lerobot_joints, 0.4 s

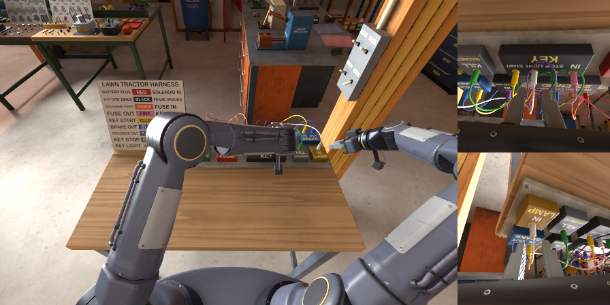R joints 37 34 9 80 23 39 -81, 591 -418 119, 56 32 -76, -49 87 1, 22. L joints -35 63 13 73 -75 45 81, 586 -174 121, 64 -9 -76, 14 99 0, 22. Torso joints 541. Base. Head 0 49. Camera 52 -3 692, 66 0 -75, 0 -100 0
{"right_j1.pos": 37.3, "right_j2.pos": 34.1, "right_j3.pos": 8.7, "right_j4.pos": 80.2, "right_j5.pos": 22.9, "right_j6.pos": 39.3, "right_j7.pos": -81.2, "right_grip.pos": 20, "left_j1.pos": -35.4, "left_j2.pos": 62.9, "left_j3.pos": 12.8, "left_j4.pos": 73.0, "left_j5.pos": -75.4, "left_j6.pos": 45.3, "left_j7.pos": 80.8, "left_grip.pos": 20, "t1.pos": 540.9, "forward.pos": 0.0, "left.pos": 0.0, "turn_left.pos": 0.0, "pan.pos": 0.0, "tilt.pos": 48.7}

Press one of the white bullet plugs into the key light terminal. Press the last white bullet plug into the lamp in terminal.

{"right_j1.pos": 45.1, "right_j2.pos": 20.5, "right_j3.pos": 10.8, "right_j4.pos": 93.3, "right_j5.pos": 26.6, "right_j6.pos": 42.3, "right_j7.pos": -87.3, "right_grip.pos": 20, "left_j1.pos": -40.8, "left_j2.pos": 52.9, "left_j3.pos": 14.6, "left_j4.pos": 86.9, "left_j5.pos": -75.1, "left_j6.pos": 49.8, "left_j7.pos": 89.5, "left_grip.pos": 20, "t1.pos": 542.1, "forward.pos": 0.0, "left.pos": 0.0, "turn_left.pos": 0.0, "pan.pos": -0.1, "tilt.pos": 48.8}
